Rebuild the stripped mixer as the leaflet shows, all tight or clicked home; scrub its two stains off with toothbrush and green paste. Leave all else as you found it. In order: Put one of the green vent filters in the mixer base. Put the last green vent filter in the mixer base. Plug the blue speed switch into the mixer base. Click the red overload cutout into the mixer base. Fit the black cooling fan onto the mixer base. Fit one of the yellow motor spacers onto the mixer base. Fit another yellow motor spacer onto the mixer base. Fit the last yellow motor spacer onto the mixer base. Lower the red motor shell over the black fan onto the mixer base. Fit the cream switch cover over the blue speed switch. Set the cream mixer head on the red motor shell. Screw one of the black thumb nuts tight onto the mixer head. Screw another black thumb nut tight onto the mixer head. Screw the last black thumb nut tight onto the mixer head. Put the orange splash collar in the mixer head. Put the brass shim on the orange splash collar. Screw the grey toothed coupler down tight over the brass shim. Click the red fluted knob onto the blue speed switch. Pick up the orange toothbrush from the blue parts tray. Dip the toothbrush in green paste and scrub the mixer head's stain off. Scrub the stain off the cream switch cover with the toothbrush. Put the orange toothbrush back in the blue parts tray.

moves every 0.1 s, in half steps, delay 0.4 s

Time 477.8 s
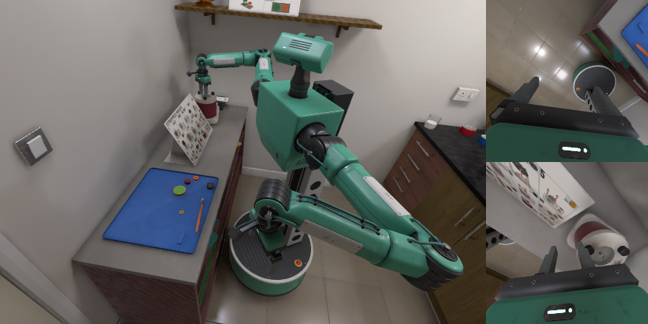C539 R443661619500600501426500567041e536599627 L522649336501600500463500593110e610617316

R506514375500406500500e444516500
R507518376498408501500e437518497
R507520376497408499500e426524495
R506522379499408498500
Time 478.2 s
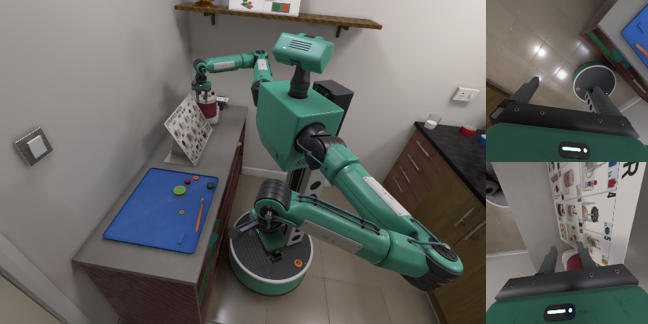C539 R444662592500600500400500501041e531601627 L522649336501600500463500593110e610617316

R506526379499408498500
R506530379497408499500
R506532382497410499500
R506536382498410501500
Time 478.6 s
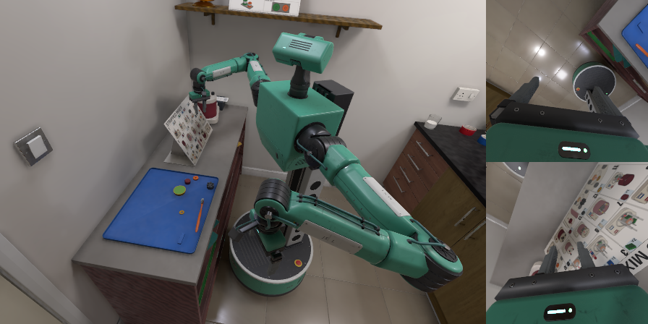C539 R445666564500600501423500436041e517605626 L522649336501600500463500593110e610617316

R507540383498412501500
R507544386500412500500
R505548387500414500500e392552421
R506554389497416499500e403550412
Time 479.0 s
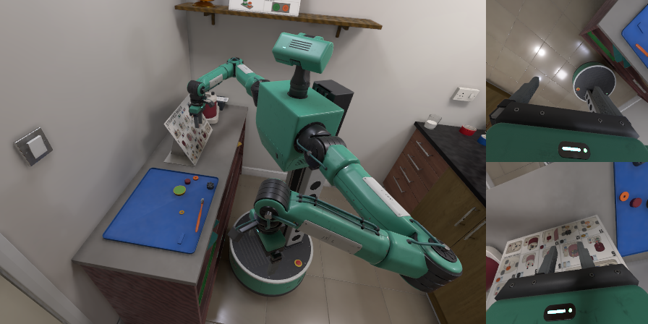C539 R446673538500600500483500402041e494612620 L522649336501600500463500593110e610617316

R506558392497418499500e413550409
R506568399500424500500
R506576406500428500500
R506586421498438501500
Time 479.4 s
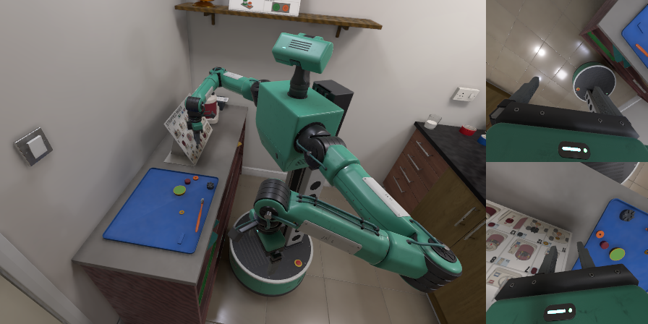C539 R447684512500600501547501412041e470624605 L522649336501600500463500593110e610617316

R504592439498452501500
R502582464498472501500
R501564484497486499500
R502534499
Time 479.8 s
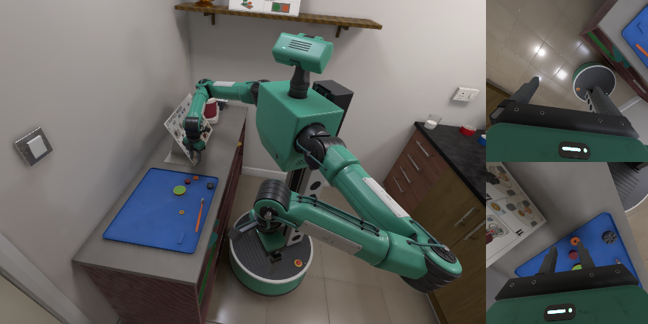C539 R448700490500600501587500451041e453635585 L522649336501600500463500593110e610617316

hold
R501500502
hold
R499502503
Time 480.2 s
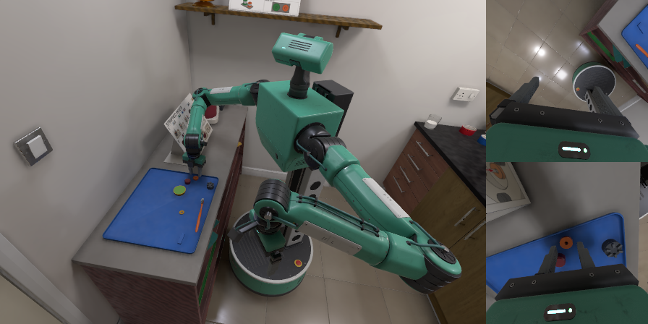C539 R448716483500600500595500470041e450645575 L522649336501600500463500593110e610618316

R499514503
R499528503501502502500
R499526503
R501518502500500500500e498502494
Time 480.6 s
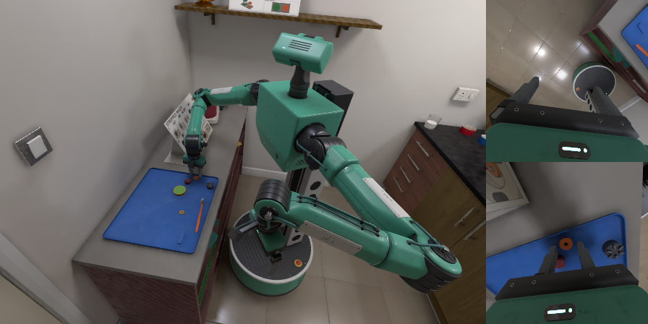C539 R448717483500600500595500469041e450646575 L522649336501600500463500593110e610618316

hold
hold
hold
hold
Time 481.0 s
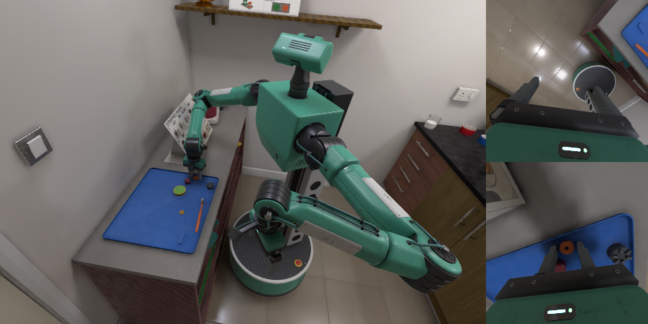C539 R448722483500600501595500468041e450648574 L522649336501600500463500593110e610617316

hold
R499500503
hold
R499500503
hold
R501498502
hold
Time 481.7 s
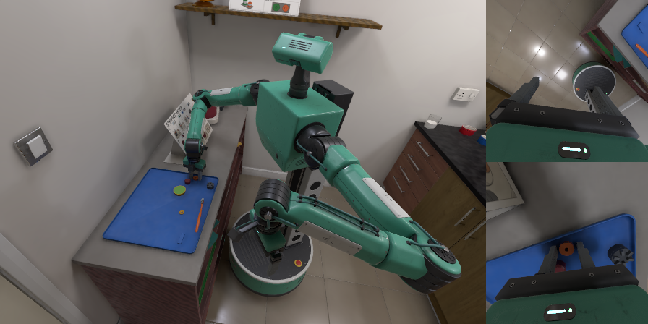C539 R448722483500600500595500469041e450647574 L522649336501600500463500593110e610618316

R501498502500500500460
hold
hold
hold
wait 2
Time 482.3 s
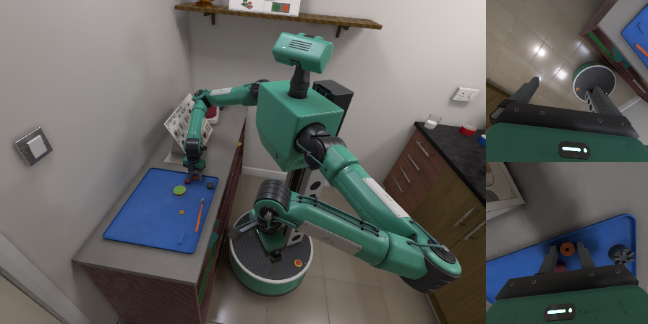C539 R448722483500600501595500469032e450647574 L522649336501600500463500593110e610618316

R501484504
R501456509500502500500
R500430524500508500500
R500412549500514500500
R500408570500518500500
R500414588500524500500
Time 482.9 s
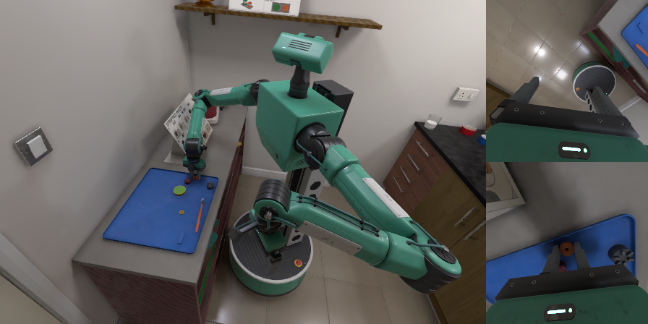C539 R448721484500600501595500469029e450647575 L522649336501600500463500593110e610618316

R498424599500528500500
R498434603500530500500
R497442609502532499500
R498448613502532499500
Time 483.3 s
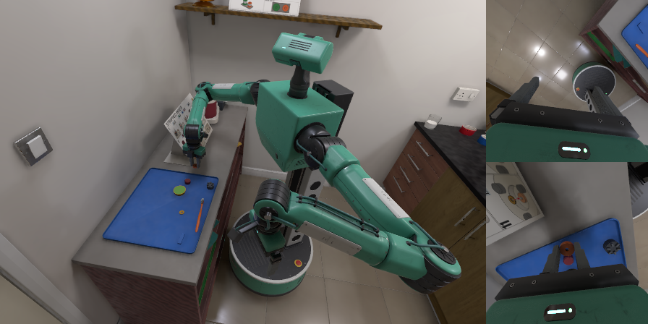C539 R447704493499600500592501460029e454638585 L522649336501600500463500593110e610618316

R497452616500532500500
R497456616500534500500
R497460616502534499500
R497464616503534501500
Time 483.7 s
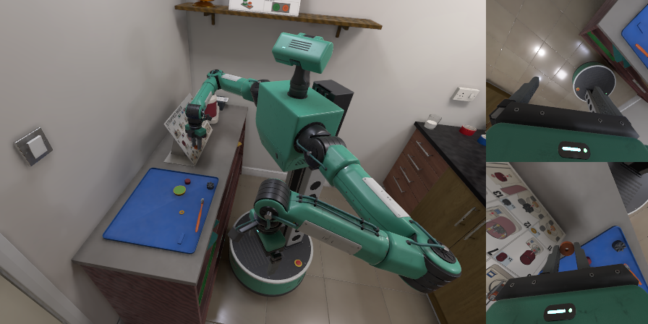C539 R446689515500600500580500440029e470625605 L522649336501600500463500593110e610618316

R497466619501534502500e608462537
R497468619500534500500e601472527
R498470620500534500500e592474517
R498474620500536500500e583476511
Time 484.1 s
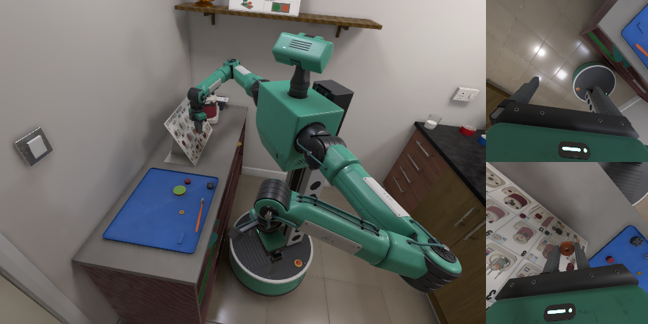C539 R446679540500600500563500422029e493613620 L522649336501600500463500593110e610617316

R498476620500536500500e572480506
R496476622503534501500e564484505
R496480622503534501500e549486500
R496482622500536500500e540488499
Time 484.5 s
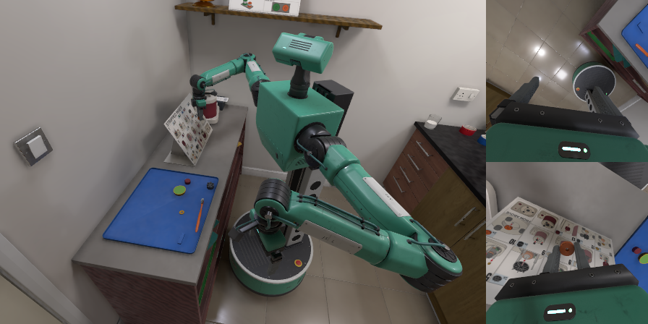C539 R445672566500600500540500408029e516605626 L522649336501600500463500593110e610617316

R496484622500536500500e533490499
R498486620501536502500e523494499
R497488623503536501500e514498500
R497492623503534501500e500500500
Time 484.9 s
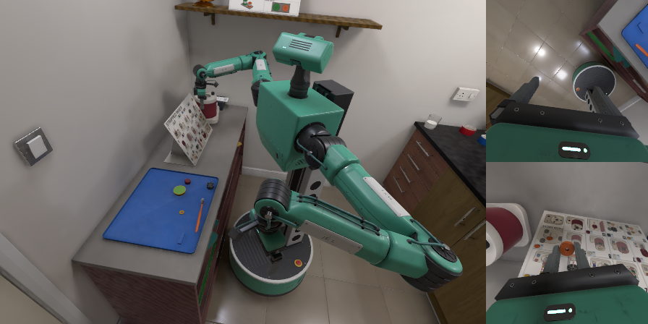C539 R444668590499600500518500402029e530602627 L522649336501600500463500593110e610617316

R496496622500534500500e493500500
R496502622500536500500e484506501
R498508610501532502500
R498516589503526501500
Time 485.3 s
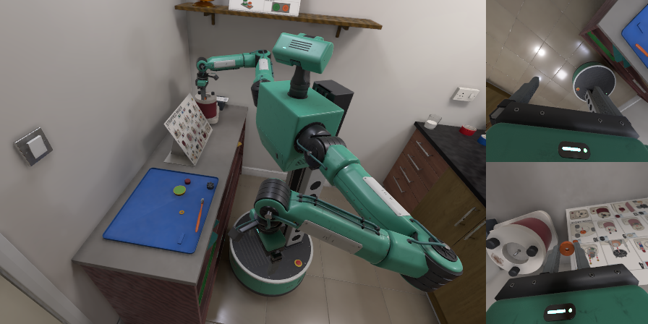C539 R443665620500600500487500401029e536600627 L522649336501600500463500593110e610617316

R499526562503518501500
R499536530
R501532509500502500500
R501514502500502500500
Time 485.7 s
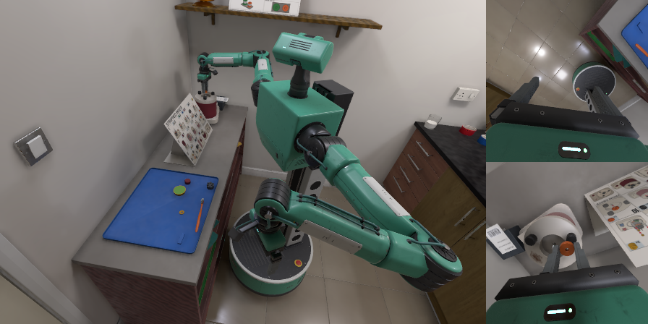C539 R442665646499600499462499407029e534601627 L522649336501600500463500593110e610617316

hold
hold
hold
hold
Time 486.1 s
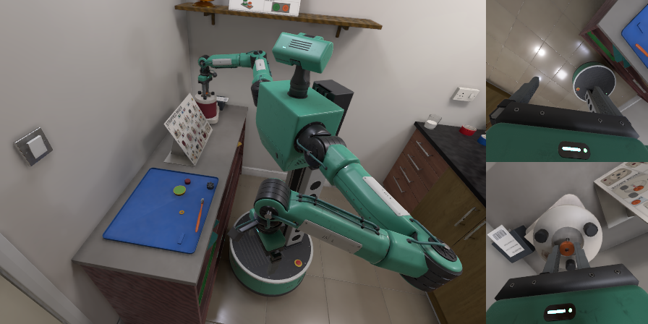C539 R442672655499600500455500411029e530602627 L522649336501600500463500593110e610617316

R502498496
hold
R503498498
hold
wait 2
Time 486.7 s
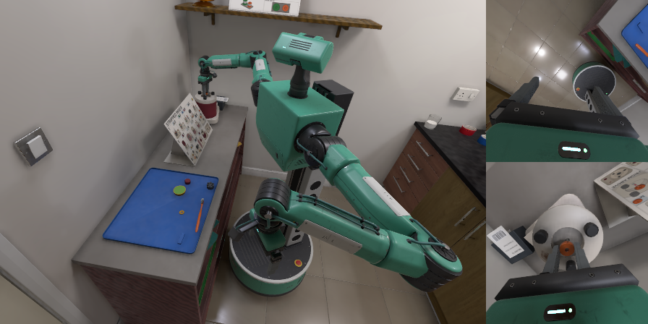C539 R442673655499600500454500411029e530602627 L522649336501600500463500593110e610617316

R502500499
R503504498
R503508498
R503508498
R502508499
R503508501
R503508501
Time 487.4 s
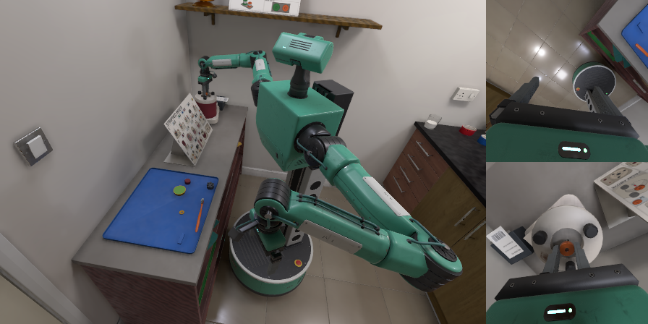C539 R442673654499600500454500411029e530602627 L522649336501600500463500593110e610617316

R502508499e503510501
R502508499e500506500
R502508499e502500499
R503508501e500504500
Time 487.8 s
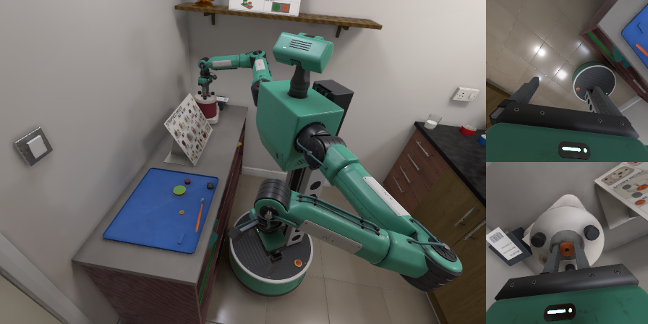C539 R442676654500600500454500411029e530602627 L522649336501600500463500593110e610617316

R502508499e500504500
R502508499
R502508499
R502508499
